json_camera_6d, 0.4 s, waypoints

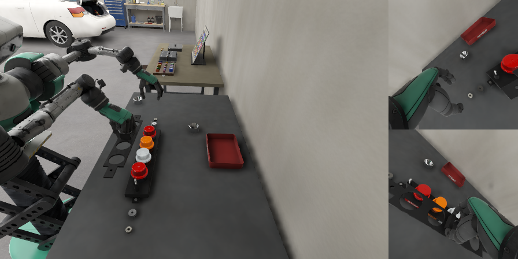R -265 18 750, -4 84 53, 100 2 5, 21, tips 15 22 124, 15 71 125, 6 45 63, -10 42 56, -22 42 51. L -219 -166 989, -5 81 59, -100 -3 -4, 58, tips 15 -10 124, 23 -83 125, 6 -83 126, -10 -41 66, -21 -39 60. Base. Camera 596, 5 -81 -58
{"right": {"position": [-0.265, 0.018, 0.750], "rotation": [-0.029, -0.535, 0.845, 0.999, 0.019, 0.046], "gripper": 0.021, "thumb": [0.015, 0.022, 0.124], "index": [0.015, 0.071, 0.125], "middle": [0.006, 0.045, 0.063], "ring": [-0.010, 0.042, 0.056], "little": [-0.022, 0.042, 0.051]}, "left": {"position": [-0.219, -0.166, 0.989], "rotation": [0.015, 0.590, -0.808, -0.999, -0.034, -0.043], "gripper": 0.058, "thumb": [0.015, -0.010, 0.124], "index": [0.023, -0.083, 0.125], "middle": [0.006, -0.083, 0.126], "ring": [-0.010, -0.041, 0.066], "little": [-0.021, -0.039, 0.060]}, "base": [0.000, 0.000, 0.000]}

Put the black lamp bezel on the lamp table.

{"right": {"position": [-0.324, 0.046, 0.769], "rotation": [-0.027, -0.546, 0.837, 0.998, 0.026, 0.049], "gripper": 0.006, "thumb": [0.016, 0.035, 0.122], "index": [0.016, 0.057, 0.122], "middle": [0.006, 0.045, 0.063], "ring": [-0.011, 0.042, 0.056], "little": [-0.021, 0.041, 0.051]}, "left": {"position": [-0.219, -0.166, 0.989], "rotation": [0.015, 0.590, -0.807, -0.999, -0.033, -0.043], "gripper": 0.058, "thumb": [0.015, -0.010, 0.124], "index": [0.023, -0.084, 0.125], "middle": [0.006, -0.083, 0.126], "ring": [-0.010, -0.041, 0.067], "little": [-0.021, -0.039, 0.060]}, "base": [0.000, 0.000, 0.000]}
